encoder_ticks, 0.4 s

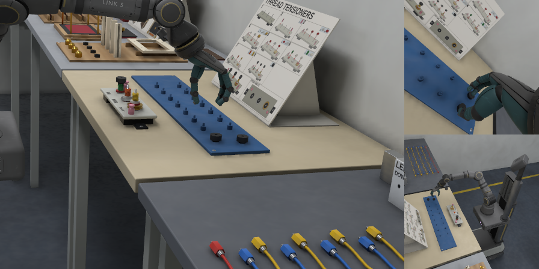R joints 78 45 73 82 -43 47 1, 546 -227 93, 0 1 -100, 99 -10 0, 38, tips 12 14 105, 20 65 105, 5 65 105. Torso joints 439. Base. Camera 35 -1536 470, 34 89 -31, 94 -33 8
2933,2558,2883,2984,1557,2586,2061,38,12,14,105,20,65,105,5,65,105,439,0,0,2048

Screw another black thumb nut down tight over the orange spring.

2892,2617,2833,2922,1535,2571,2030,38,13,14,105,20,64,105,5,64,105,439,0,0,2048
